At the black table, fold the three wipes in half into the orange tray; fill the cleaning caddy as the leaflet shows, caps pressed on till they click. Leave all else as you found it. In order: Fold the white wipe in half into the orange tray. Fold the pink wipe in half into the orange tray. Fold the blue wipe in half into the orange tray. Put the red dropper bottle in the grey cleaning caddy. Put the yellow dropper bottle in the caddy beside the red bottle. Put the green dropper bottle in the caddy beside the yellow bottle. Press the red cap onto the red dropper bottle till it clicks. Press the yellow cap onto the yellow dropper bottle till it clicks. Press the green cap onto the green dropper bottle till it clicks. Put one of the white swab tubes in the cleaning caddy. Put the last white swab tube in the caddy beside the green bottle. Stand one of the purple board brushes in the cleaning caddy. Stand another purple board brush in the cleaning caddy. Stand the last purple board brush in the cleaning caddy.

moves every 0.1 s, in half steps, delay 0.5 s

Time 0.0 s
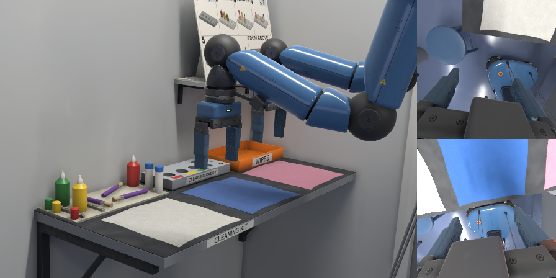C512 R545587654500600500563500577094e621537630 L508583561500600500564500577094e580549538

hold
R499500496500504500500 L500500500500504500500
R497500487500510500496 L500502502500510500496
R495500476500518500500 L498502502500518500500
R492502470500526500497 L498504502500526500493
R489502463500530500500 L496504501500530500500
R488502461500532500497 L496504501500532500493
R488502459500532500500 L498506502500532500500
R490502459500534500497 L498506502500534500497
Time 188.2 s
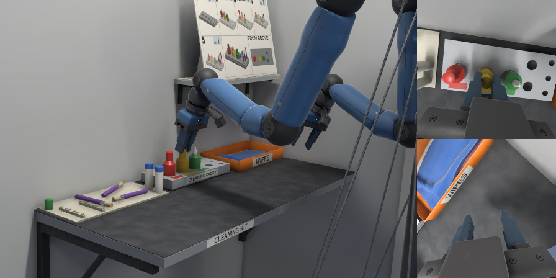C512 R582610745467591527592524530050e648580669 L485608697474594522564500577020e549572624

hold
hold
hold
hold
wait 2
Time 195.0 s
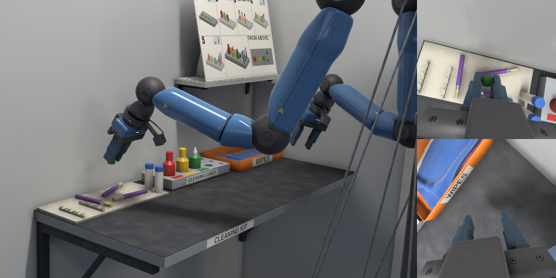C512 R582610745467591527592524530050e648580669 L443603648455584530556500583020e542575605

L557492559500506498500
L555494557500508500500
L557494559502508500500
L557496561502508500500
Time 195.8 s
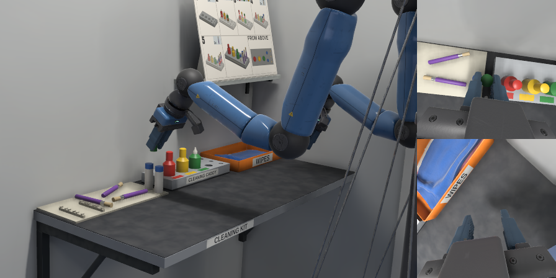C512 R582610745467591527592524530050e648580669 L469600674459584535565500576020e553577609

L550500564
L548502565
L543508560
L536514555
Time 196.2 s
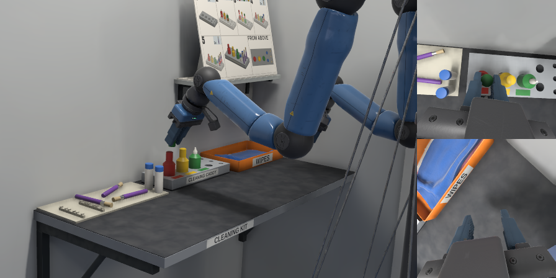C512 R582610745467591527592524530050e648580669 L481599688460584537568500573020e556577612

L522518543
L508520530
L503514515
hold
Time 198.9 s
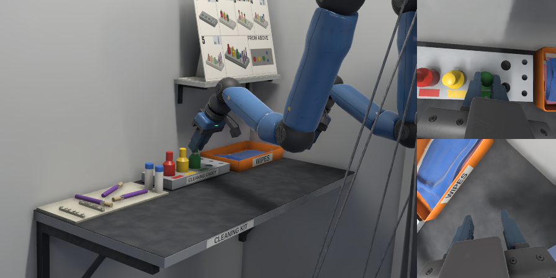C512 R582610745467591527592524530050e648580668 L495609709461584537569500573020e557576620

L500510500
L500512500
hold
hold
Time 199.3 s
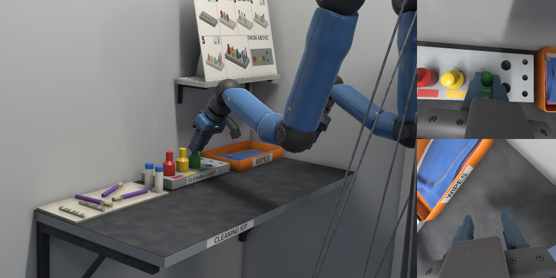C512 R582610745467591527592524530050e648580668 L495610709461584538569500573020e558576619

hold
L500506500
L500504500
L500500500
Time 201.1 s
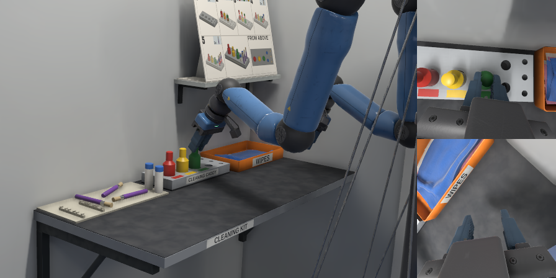C512 R582610745467591527592524530050e648580669 L495609709461584537569500573020e558576620

L500500500500500500512
hold
hold
hold
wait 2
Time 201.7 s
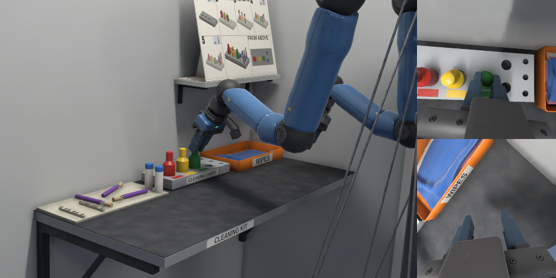C512 R582610745467591527592524530050e648580668 L495610709461584537569500573020e558576619

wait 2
L507488495502500502500
L515474487503500505505
L522468474503500505500
L524468462505500505507
L514480444507498508500
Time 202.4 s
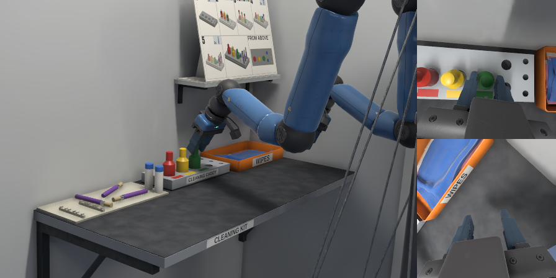C512 R582610745467591527592524530050e648580668 L495610709461584537569500573032e558576619

L498490430505496507500
L483496427505498505500
L472500429505498505503
L466504429503498505500
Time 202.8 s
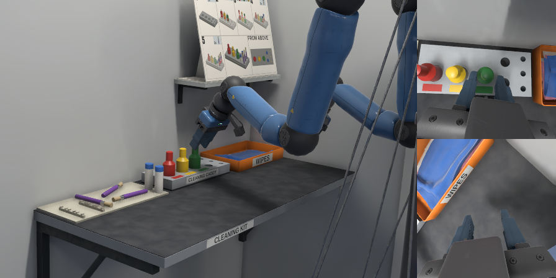C512 R582610745467591527592524530050e648580669 L498604705458582539569500572039e562578613

L463504433503500505500
L461506433504498503500
L459508434504498503500
L458508436503498505500
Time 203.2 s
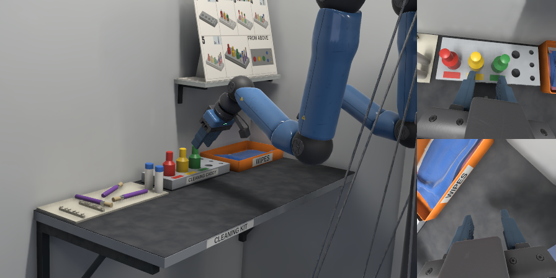C512 R582610745467591527592524530050e648580668 L497602690454578542568500574042e568580601

L456512438503498505500
L452518445503500505500
L450526455503500505500
L454536478
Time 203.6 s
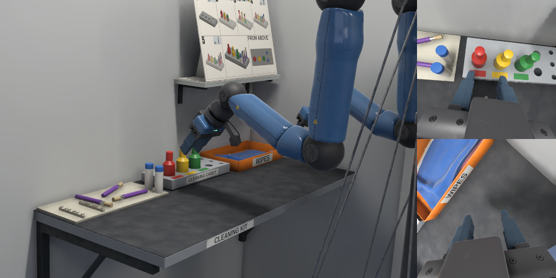C512 R582610745467591527592524530050e648580668 L489603674452576544567500574042e573581594

L459542502500498502500
L468536514
L480524516
L490512510
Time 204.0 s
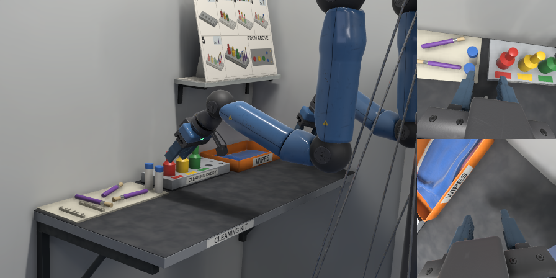C512 R582610745467591527592524530050e648580668 L478607661449573546567500574042e574581593

hold
hold
hold
L502500500
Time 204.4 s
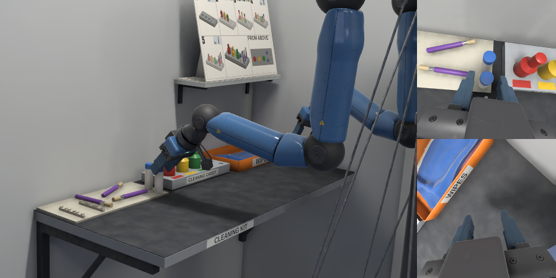C512 R582610745467591527592524530050e648580668 L470615662448572546566500575042e569580596

hold
L502500500
hold
hold
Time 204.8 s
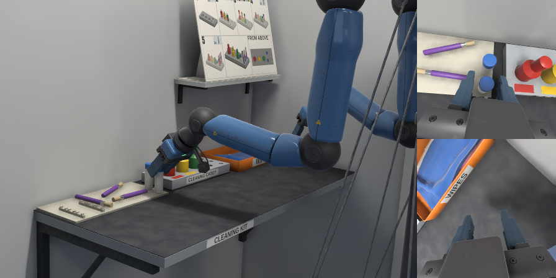C512 R582610745467591527592524530050e648580668 L469616663448572546566500575042e569580596

hold
L500500500500500500460
L500500500500500500460
L500500500500500500460
L500500500500500500460
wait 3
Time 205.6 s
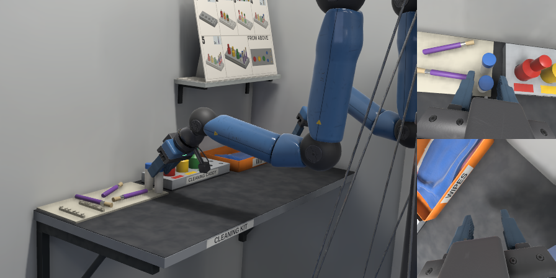C512 R582610745467591527592524530050e648580668 L469616663448572546566500575042e569580596

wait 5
L498500498
hold
hold
hold
L500486500
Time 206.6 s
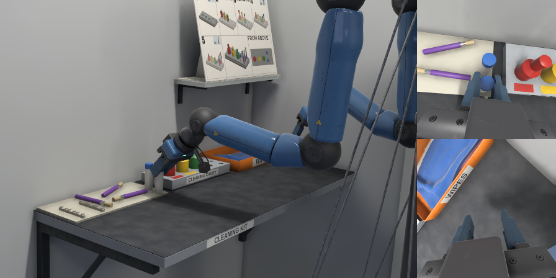C512 R582610745467591527592524530050e648580668 L469616663448572546566500575023e569580596

L502470502
L510460510
L523458519
L534466532
L544478544
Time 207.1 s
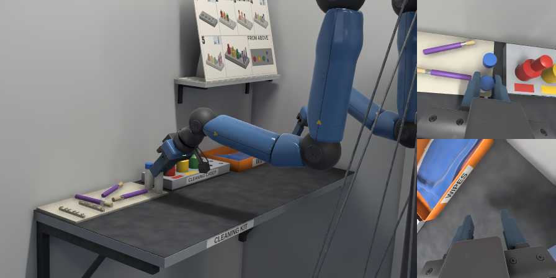C512 R582610745467591527592524530050e648580668 L469616662448572546566500575023e569580596

L547490551
L546498553
L546500555
L546500555
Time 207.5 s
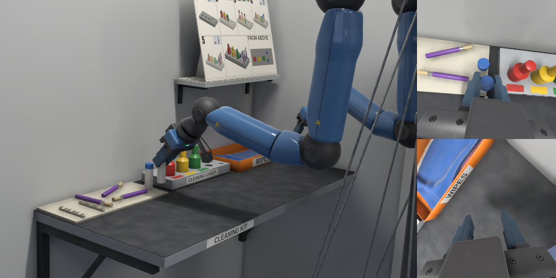C512 R582610745467591527592524530050e648580668 L473607665448572546566500575023e570580596

L546500555
L546500555
L546500553
L544500552
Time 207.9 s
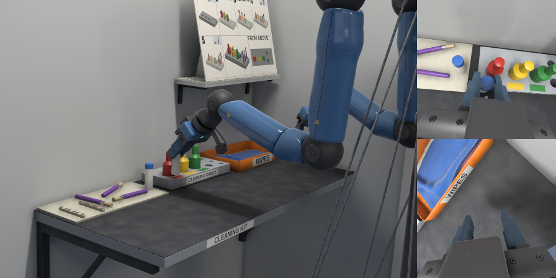C512 R582610745467591527592524530050e648580669 L483606677448572545566501575023e570580596

L544500554
L543500556
L539500559
L534500560
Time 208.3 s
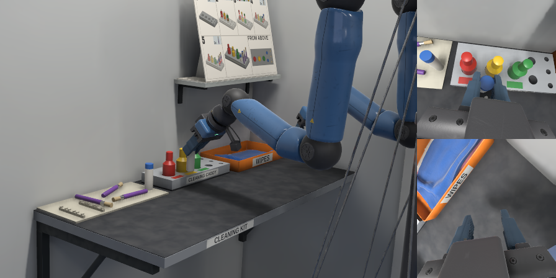C512 R582610745467591527592524530050e648580669 L493606689448572546566501575023e569580599

L521500564
L507502565
L482504557
L459504551
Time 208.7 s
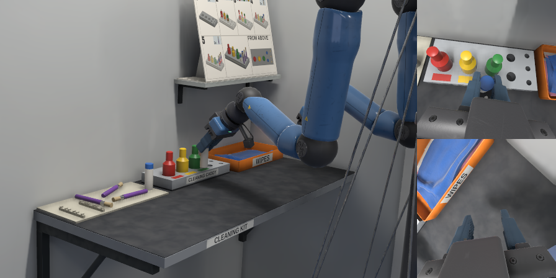C512 R582610745467591527592524530050e648580669 L503606701448572546566501575023e567580605

L452504543
L455504538
L465506529
L474504519
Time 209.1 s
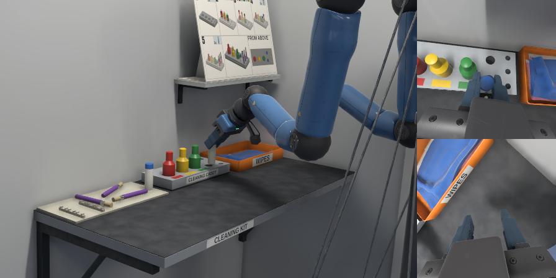C512 R582610745467591527592524530050e648580668 L506606716448572546566501575023e564577616

L486502509
hold
hold
hold
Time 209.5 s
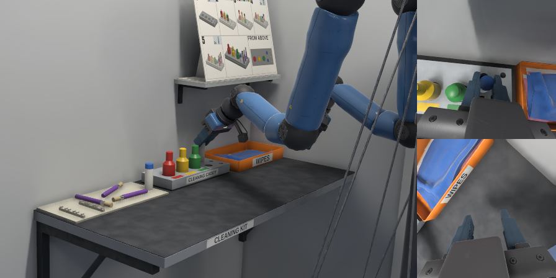C512 R582610745467591527592524530050e648580668 L496608725448572546566500575023e558574626

L500502498
L500506498
L500510500
L500510500
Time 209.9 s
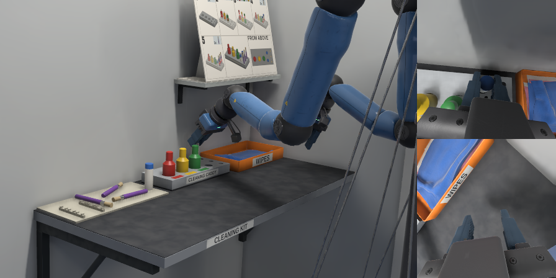C512 R582610745467591527592524530050e648580668 L494608727448572546566500575023e557573628

L502510500
L502510500
L500510500
L500510500
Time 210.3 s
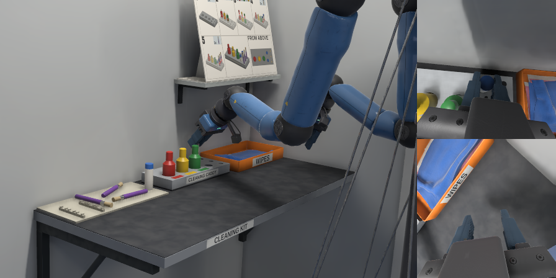C512 R582610745467591527592524530050e648580668 L494610727448572546566500575023e557573627

L500510500
L500510500
L500510500
L500510500
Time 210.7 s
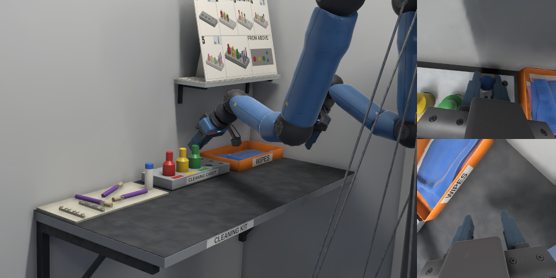C512 R582610745467591527592524530050e648580668 L494612727448572546566500575023e557573627

L500510500
L500510498
L500508498
hold
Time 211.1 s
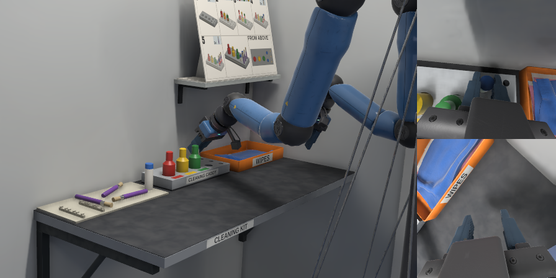C512 R582610745467591527592524530050e648580668 L494615727448572546566500575023e557573627

hold
L500504500500500500500
hold
L500500500
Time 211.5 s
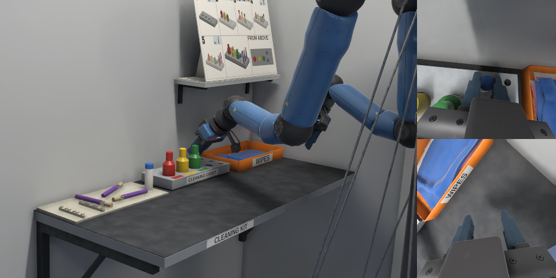C512 R582610745467591527592524530050e648580668 L494617727448572546566500575023e557573627

hold
hold
hold
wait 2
L500500500500500500511
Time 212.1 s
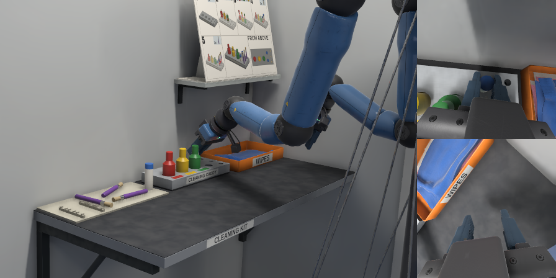C512 R582610745467591527592524530050e648580668 L494617727448572546566500575023e558573627

hold
hold
hold
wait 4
L507488495
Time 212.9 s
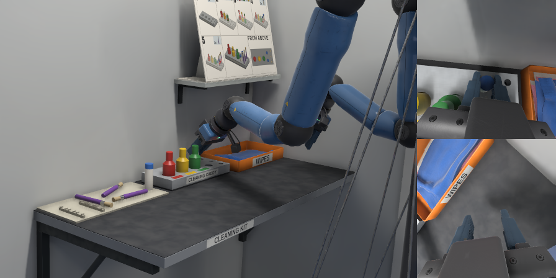C512 R582610745467591527592524530050e648580669 L494617727448572546566500575034e558573627

L515474487500500500503
L525464479
L534458473500500500504
L541456462498500498500
L541462451497500495500
L530470443495500495503
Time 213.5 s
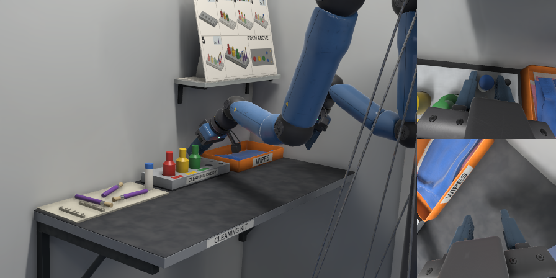C512 R582610745467591527592524530050e648580668 L495615726448572546566500575034e559574625

L516478436495500495500
L494488431495500495500
L474496429
L463498431496500497500
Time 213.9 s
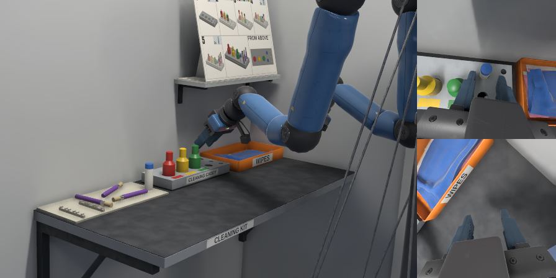C512 R582610745467591527592524530050e648580669 L503606719449573546566500575038e563577618

L459500434496500497500
L454500439496498497500
L451500441496498497503
L449502442
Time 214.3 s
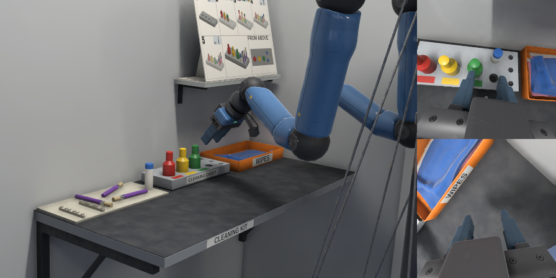C512 R582610745467591527592524530050e648580668 L504601704452576544567500575041e566579608

L449504442
L448504444498500500500
L446504444498500498500
L444508445
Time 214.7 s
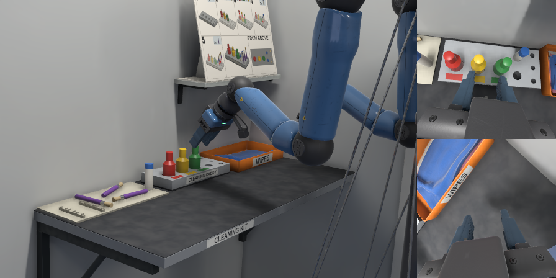C512 R582610745467591527592524530050e648580668 L494601690453578542566500575041e566580603

L443512449498500500500
L443520459496500497500
L443530470
L451540490498498500500
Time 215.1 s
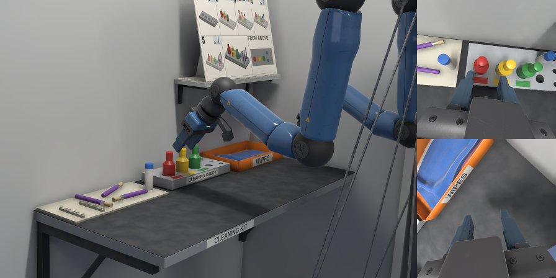C512 R582610745467591527592524530050e648580668 L483602677454579541567500575044e565580601

L463546509498498500500
L477540513
L483528513
L492514509
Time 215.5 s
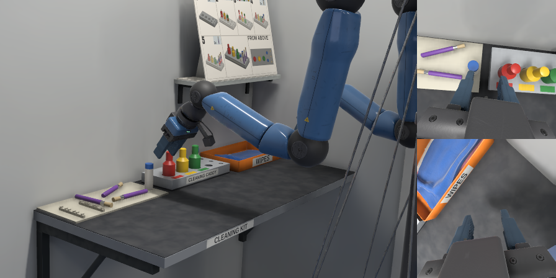C512 R582610745467591527592524530050e648580668 L470606667456580540567500574044e560579602

hold
hold
hold
hold
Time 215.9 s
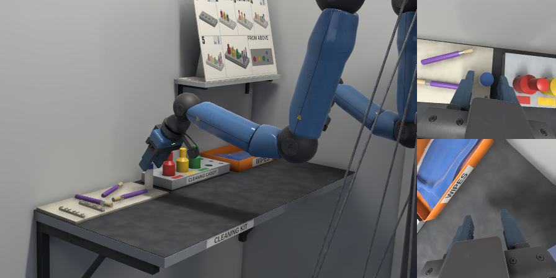C512 R582610745467591527592524530050e648580668 L462615668456581539566500575044e556578604

L500500500500500500460
L500500500500500500460
L500500500500500500460
L500500500500500500463
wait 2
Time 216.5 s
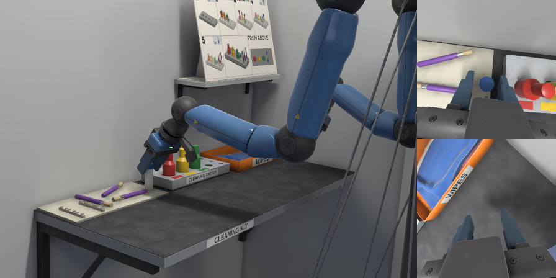C512 R582610745467591527592524530050e648580668 L462616669456581539566500575044e555578605

hold
hold
hold
hold
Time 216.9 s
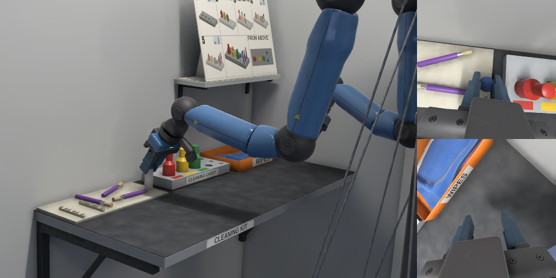C512 R582610745467591527592524530050e648580668 L462616669456581539566500575023e555578605

L502486498
L505472497
L515462497
L531460496
L549466502
L560478508
L561488521
L557496532
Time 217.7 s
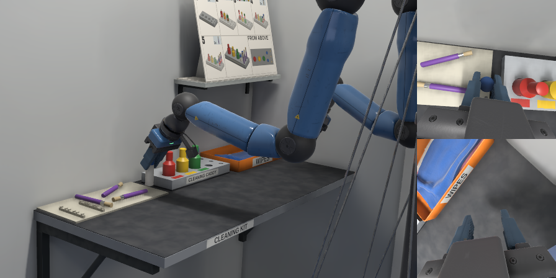C512 R582610745467591527592524530050e648580668 L463611668456581539566500575023e556579604

L553500542
L549500547
L548500551
L546500553
